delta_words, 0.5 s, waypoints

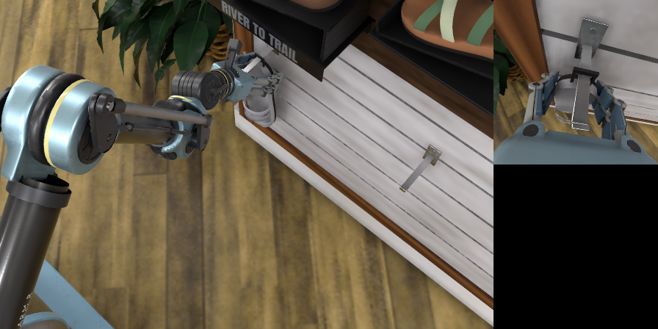R 5 1192 819, 53 62 59, 74 1 -67, 73. Camera 1699, -2 90 44, 100 2 0

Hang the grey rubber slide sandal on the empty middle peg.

R up 11 close 3
